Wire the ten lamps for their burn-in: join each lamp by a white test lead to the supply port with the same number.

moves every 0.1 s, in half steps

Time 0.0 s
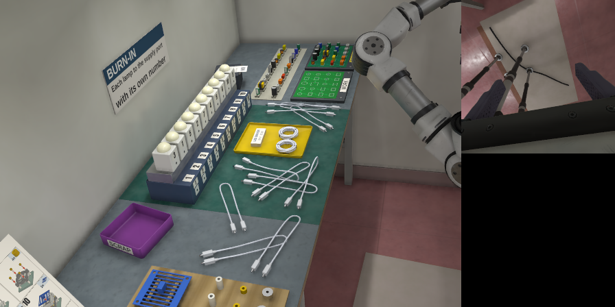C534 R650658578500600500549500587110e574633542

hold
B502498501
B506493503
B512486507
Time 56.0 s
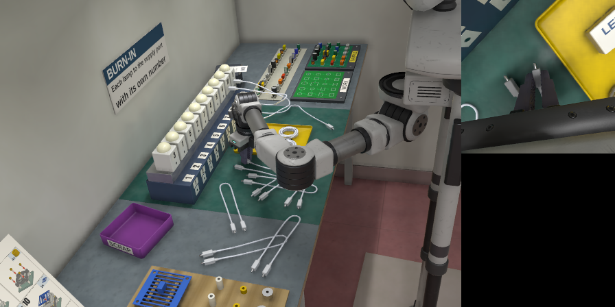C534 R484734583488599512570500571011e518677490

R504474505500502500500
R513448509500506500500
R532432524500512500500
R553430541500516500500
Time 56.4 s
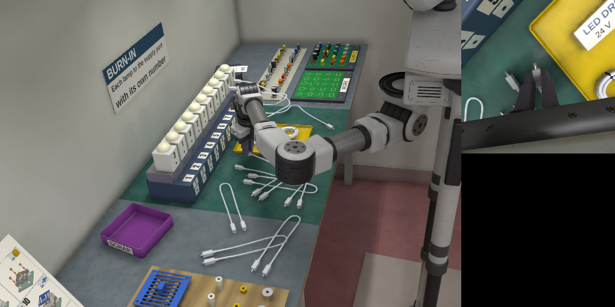C534 R487725586489599513573500568011e518673491

R573434558500518500500
R584440568500520500500
R589442572500522500500
R584442577500520500500
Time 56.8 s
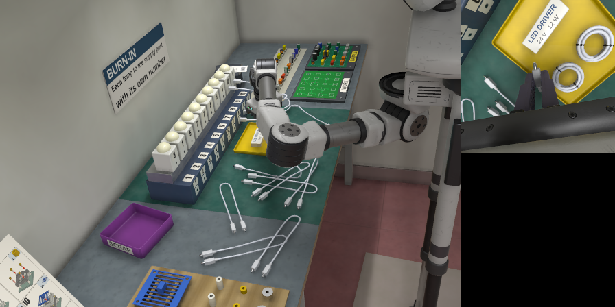C534 R503712599490598514582500557011e514665501

R563444587499506498500
R535448599499492498500
R497460599500478500500
R468474589501468502500
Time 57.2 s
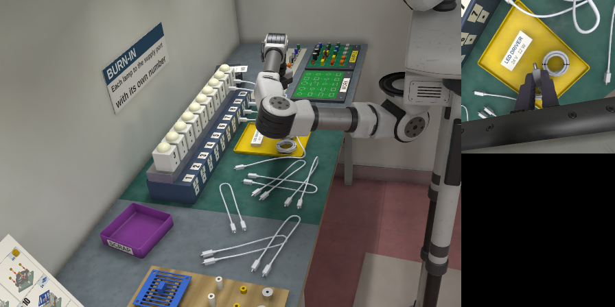C534 R511701618490599513580500559011e510656521

R450484576503464501500
R443488566503462501500
R439492557501462502500
R435498550501462502500
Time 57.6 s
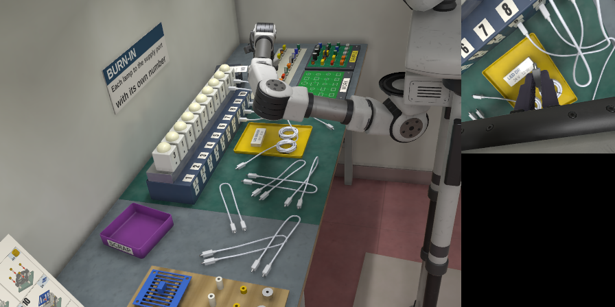C534 R501699632487599510562500578011e509652536

R431506541501462502500
R426512532500462500500
R423514524500464500500
R422516523501468502500
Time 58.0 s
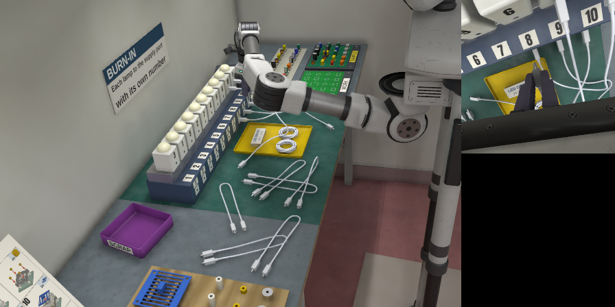C534 R487701639485599506539500592011e509653547

R429518519501480502500
R441518516501492502500
R466512508501498502500
R488504503
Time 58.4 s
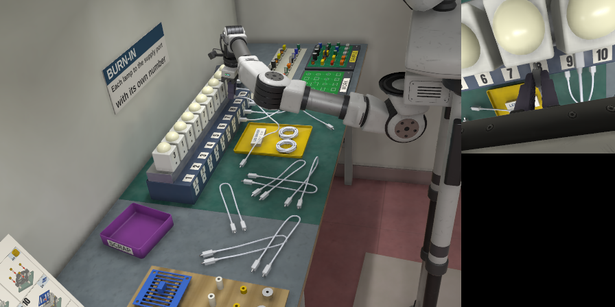C534 R475704643484599505531500595011e510656554

hold
hold
hold
hold
R496498502
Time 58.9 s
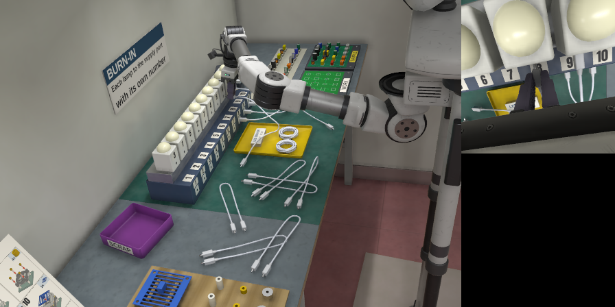C534 R475704643484599505531500595011e510656554

R491498504
R488500503
R488500503
R488500503
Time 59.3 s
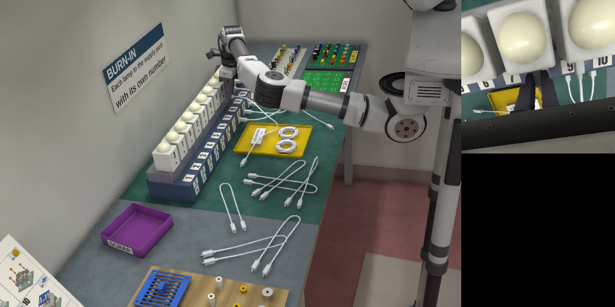C534 R473704643484599505531500595011e510656555

R487500504
R482500504
R480500505
R480500505
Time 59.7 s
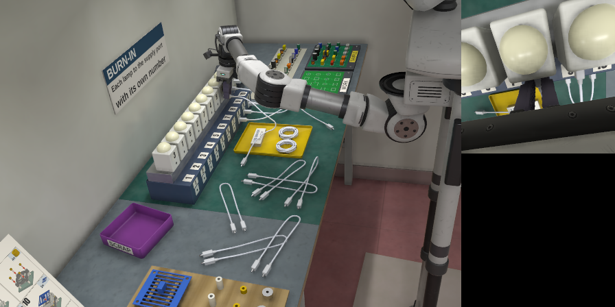C534 R471704644485599504531501595011e510657557

R483500506
hold
hold
R488500503
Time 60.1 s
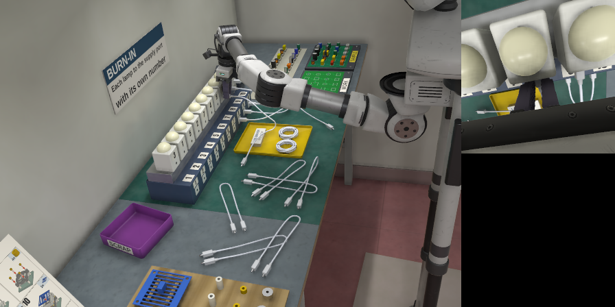C534 R471704644486599504531501595011e511657558

R494500501
R496500502
R498500501
hold
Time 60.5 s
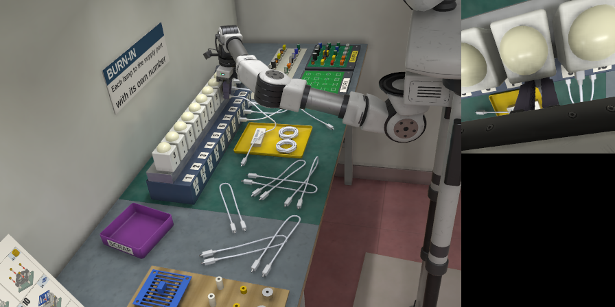C534 R471704644485599504531500595011e510656557

hold
R498500501501500502510
R498500501501500502509
hold
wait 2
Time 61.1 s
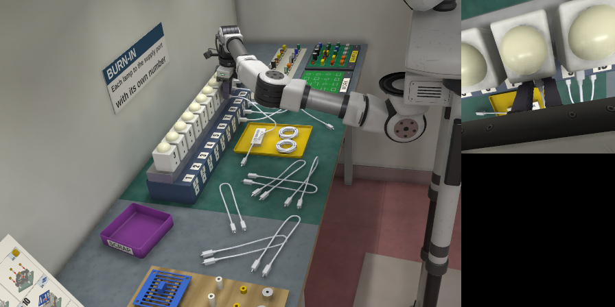C534 R471704644484599505531500595020e510656557

hold
R501496497
R507476492500496500500
R515458481500490500500
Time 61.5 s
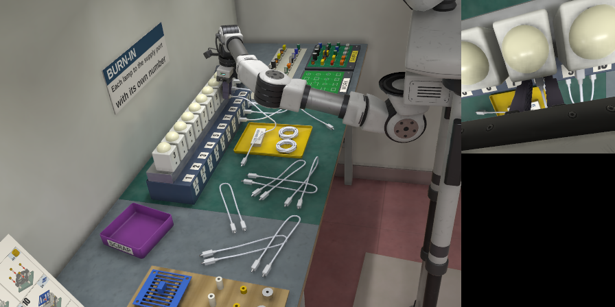C534 R471702644484599505530500595020e510655556

R528466448500474500500
R537492415499456498500
R531516396499442498500
R522530396499436498500
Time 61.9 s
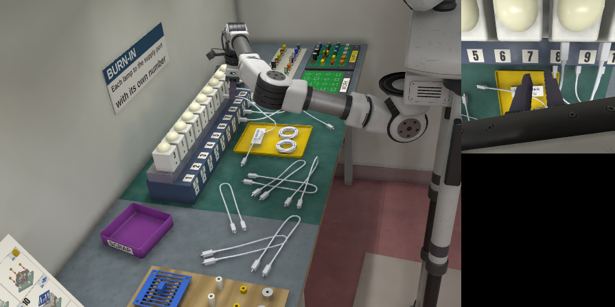C534 R477699629483599500503500600020e510651542

R513540400500432500500
R507544405500432500500
R503544407499434498500e504510431
R503546407499434498500e505514433
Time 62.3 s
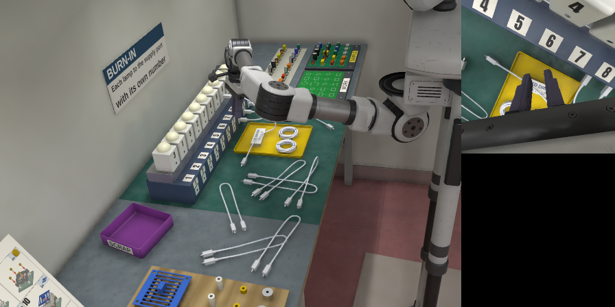C534 R479707609484599493457500590020e510651526

R503546405499434498500
R503546407500434500500
R503544407500434500500
R503542411497438499500
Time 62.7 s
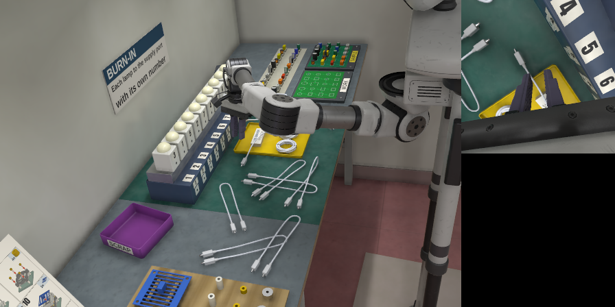C534 R480717590489599487421500561020e513653512

R502534428499448498500
R503526447500462500500
R502514472500480500500
hold
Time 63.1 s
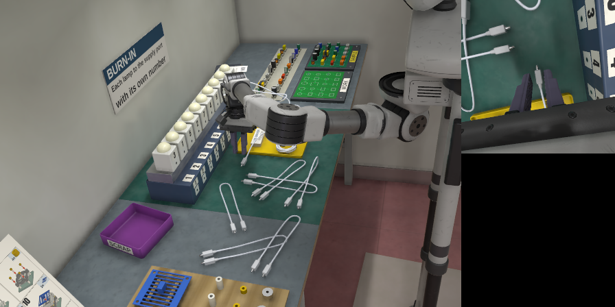C534 R480722578494599484407500536020e515654504

hold
hold
R504518507500502500500
R509538513500506500500
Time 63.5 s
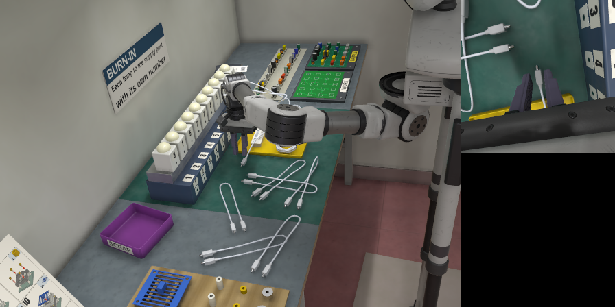C534 R480725579494599484407500537020e515655504

R511546517500506500500
R509542513500506500500
R504534507
R502528504
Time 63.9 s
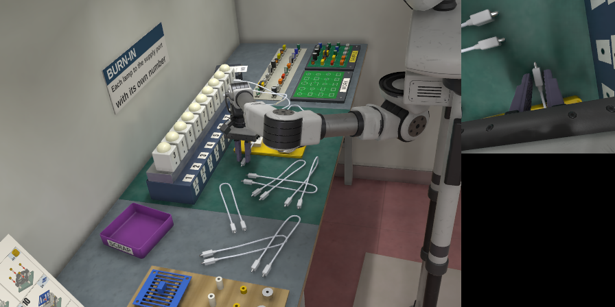C534 R482733582494599484408501540020e513659506

R500516500
hold
R500500500
R501500502500500500480
hold
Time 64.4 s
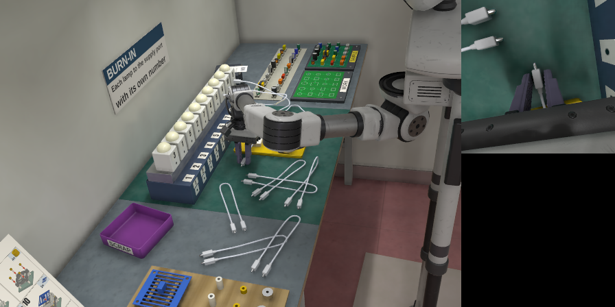C534 R482734582494599484408501540020e513660506

R500500500
hold
hold
hold
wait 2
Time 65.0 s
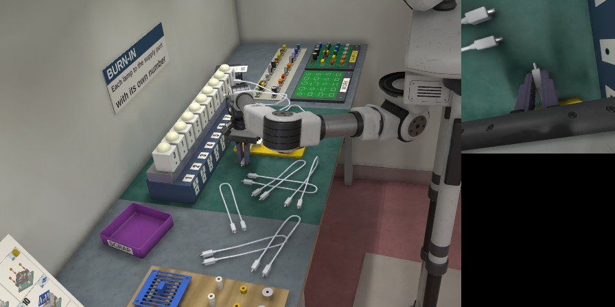C534 R482734582494599484408501540011e513660506

R501470502500512500500
R501444506501524502500
R498438519499542503500
R498456532495556503500
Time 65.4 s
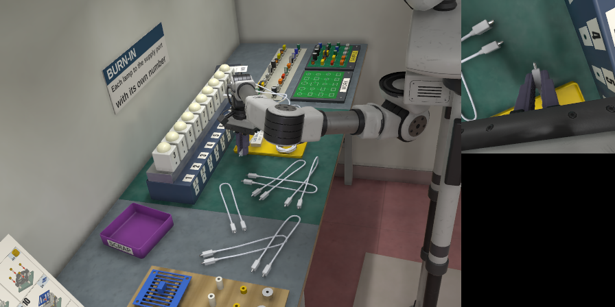C534 R482724584489598486419500559011e514656506

R495476545493564504500
R496490551494566505500
R494498552495568509500
R494502552497568508500
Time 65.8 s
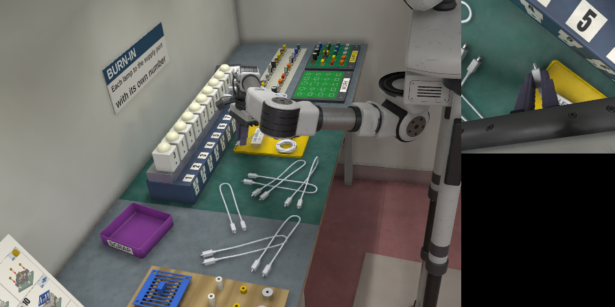C534 R481722594478597489455500589011e512654512

R495506549498566505500
R494510547498566505500
R493516546500566504500
R495520545501566502500
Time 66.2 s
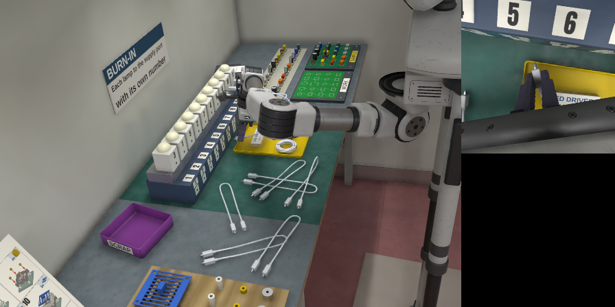C534 R480725604472596500501500600011e511657515

R495522540500560500500
R496520533500552500500
R496512520500532500500
hold
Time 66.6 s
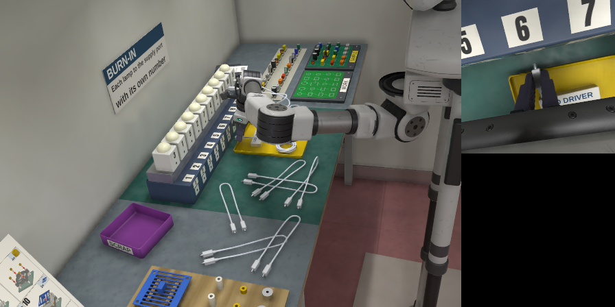C534 R479728610474596508531500595011e509661516

hold
hold
hold
R493498504502500504500
R483498506503500505500
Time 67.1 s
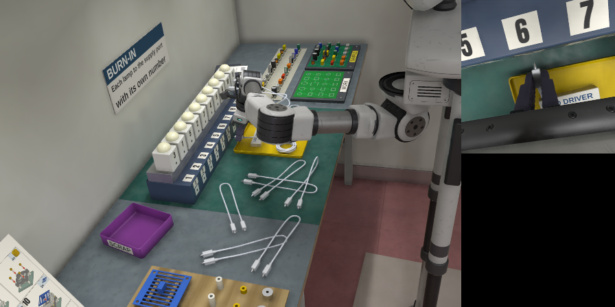C534 R478728610472596509531500595011e509661516

R481500507
R483500506
R485500505
R485500505
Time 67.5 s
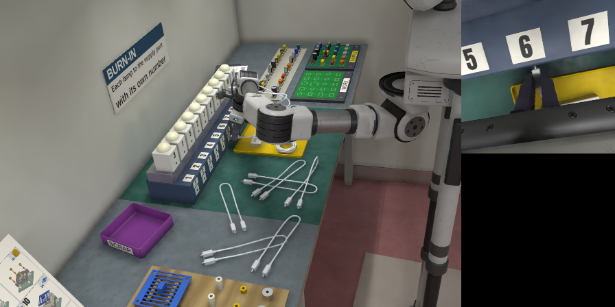C534 R475728612472595509531500595011e509661518

R483500506
R480500505
R480500505
R478500506
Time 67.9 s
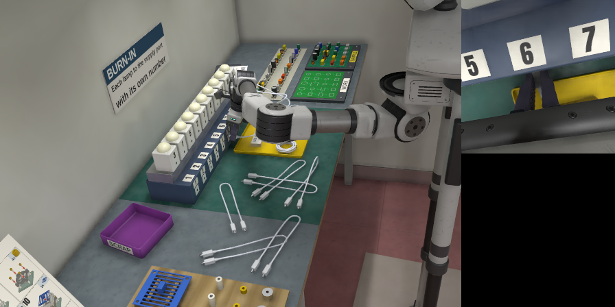C534 R474728612473596509531500595011e509662519

hold
hold
R492500502
R496500502
R500500500
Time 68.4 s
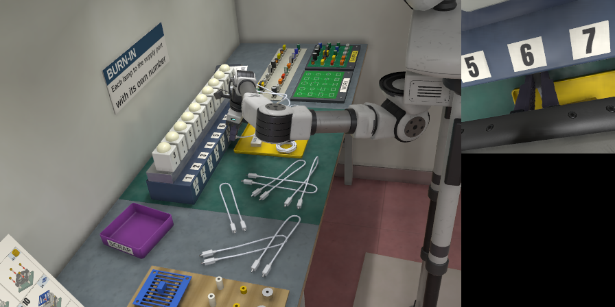C534 R473728612472596509531500595011e509662519

R502498499
hold
hold
R502498499500500500510
R502498499500500500509
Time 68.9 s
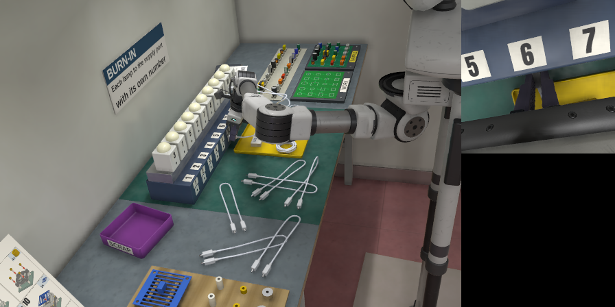C534 R473728612471595510531500595011e509661518

hold
hold
R505488496
R512468488500496500500
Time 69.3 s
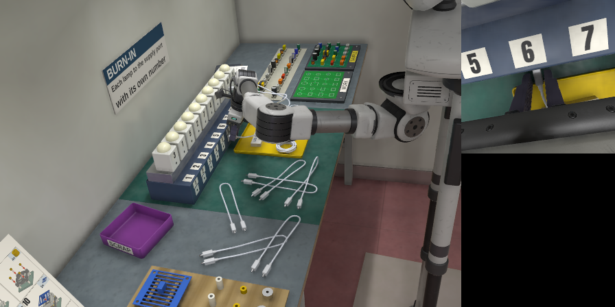C534 R474726611471595509530500595020e509661518

R518460469500488500500
R520476441500478500500
R519492421500468500500
R519500411500462500500e527490436
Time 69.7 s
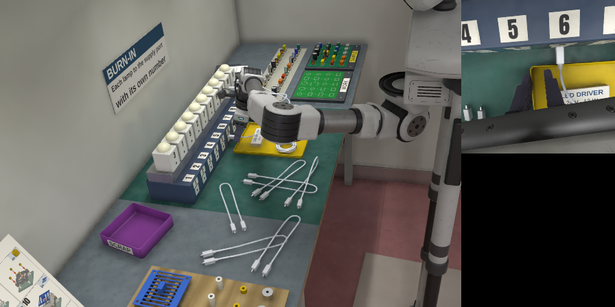C534 R478722599470595505513499599020e512656510

R520500408500462500500e529490437
R521502405497462499500e531492436
R521500405499462498500e536484438
R521502405500460500500e539488439
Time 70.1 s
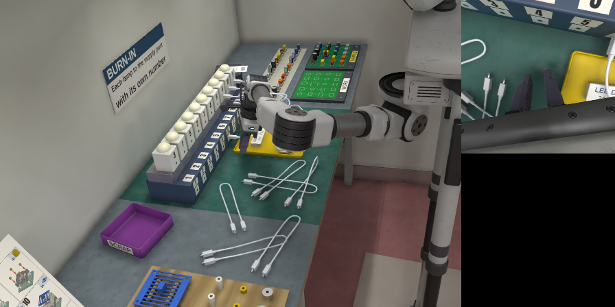C534 R482722579470595496486499599020e519654496

R520500408500460500500
R520500408499462498500
R519500406499462498500
R521502405497462499500
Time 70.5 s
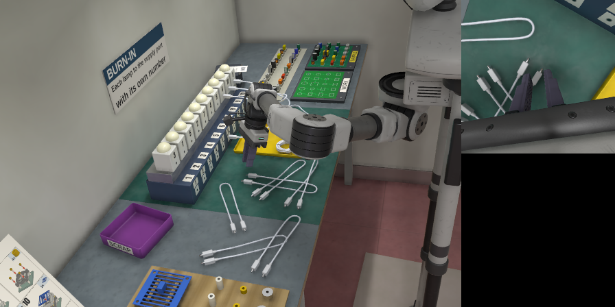C534 R486722560472595488459499591020e528652483

R521502407498462501500
R520502410500462500500
R519500420500466500500
R513500436499474498500
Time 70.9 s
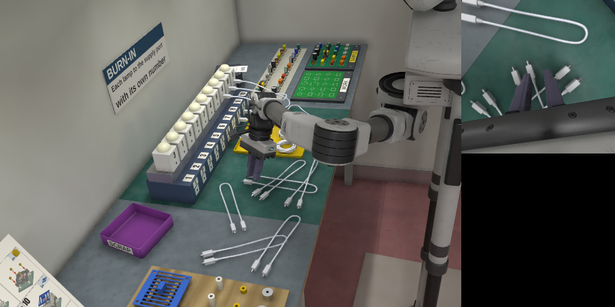C534 R490722542476595482438499578020e539650473

R509500460499484498500
R505500482500492500500
hold
hold
hold
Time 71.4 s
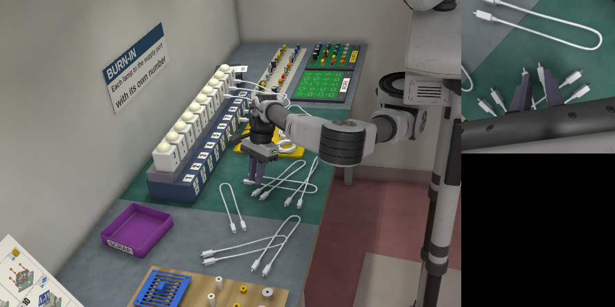C534 R490722539477595480434499575020e542649470

R500512504
R500522509500498500500
R499526507
R499522503
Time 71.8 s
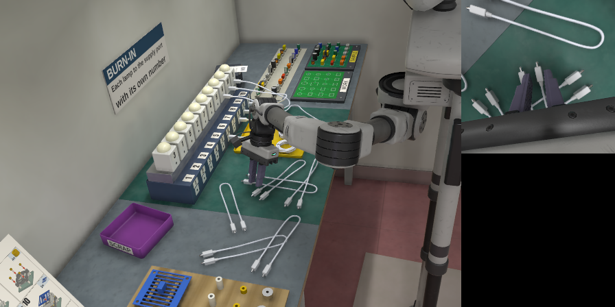C534 R490725540477595480433499574020e540651471

R502514499
hold
R500500500
hold
R500502500
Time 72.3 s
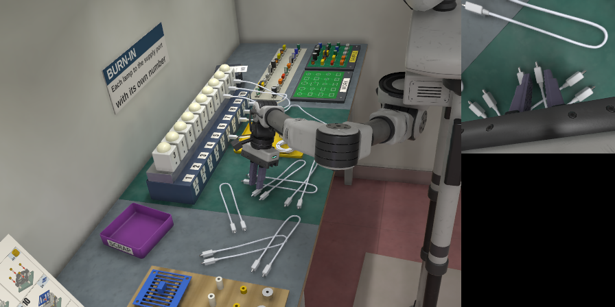C534 R490727540477595480433499574020e540652471

R500514500
R500526500
R500532500
R500528500
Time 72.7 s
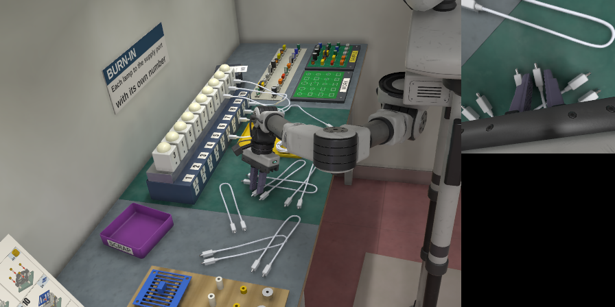C534 R490732540477595480433499574020e539654471

R500516500
hold
hold
R500500500500500500480
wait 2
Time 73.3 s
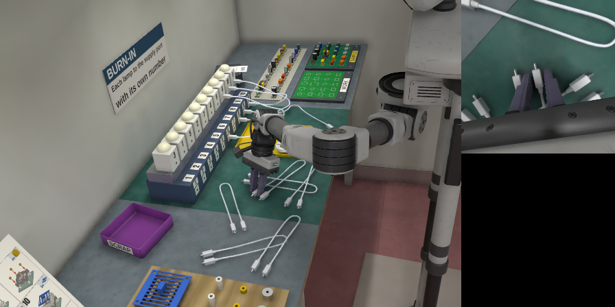C534 R490734540477595480433499574014e538655471

hold
hold
hold
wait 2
R493474504500504500500
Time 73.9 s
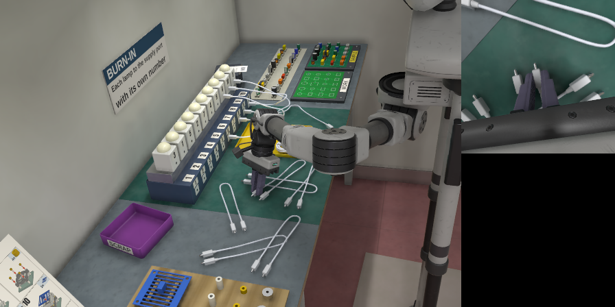C534 R490734540477595480433499574011e538655471

R482452509500510500500
R466450521500520500500
R450466534500530500500e478500519
R439482543500536500500e468512525
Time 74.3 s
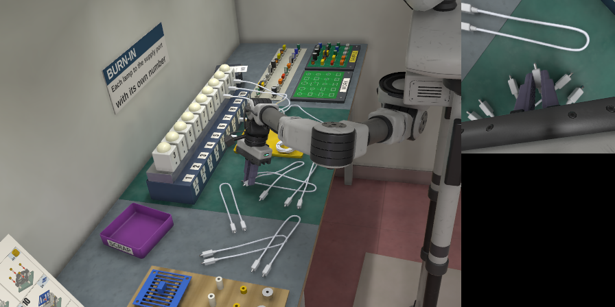C534 R484725544475595483443500582011e537652474

R436492547500538500500
R441494551501538502500
R448496557501538502500
R462496568501536502500
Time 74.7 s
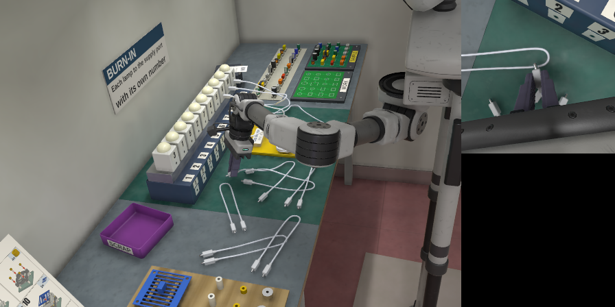C534 R472723555471595490468500595011e529655480

R479494579500536500500
R501492598500536500500
R519492611500536500500
R528492617500536500500
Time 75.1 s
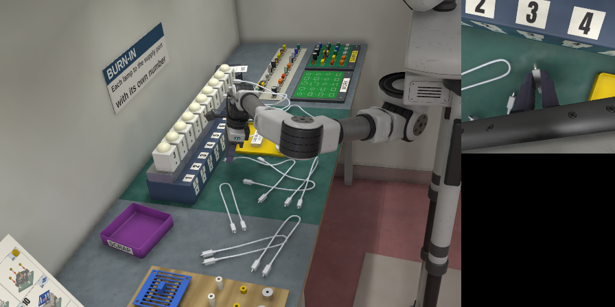C534 R472722577470595499496500600011e519655495

R530492617500536500500
R530492617500532500500
R530494617500528500500
R531498614502524499500
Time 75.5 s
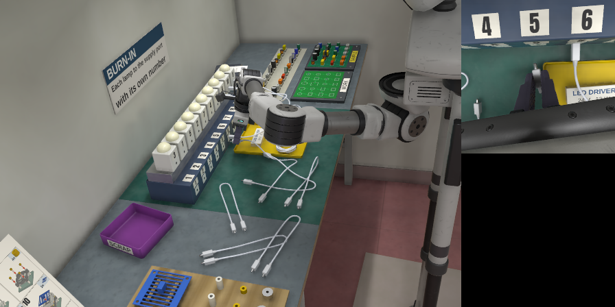C534 R478721598470595504516501599011e513655507

R531502609502520499500
R529504604502518499500
R525510597500514500500
R511528568500510500500
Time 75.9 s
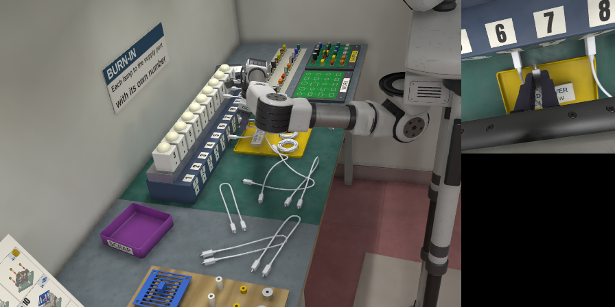C534 R484722620472596508529500596011e509657525

R498540537
R492532511
hold
hold
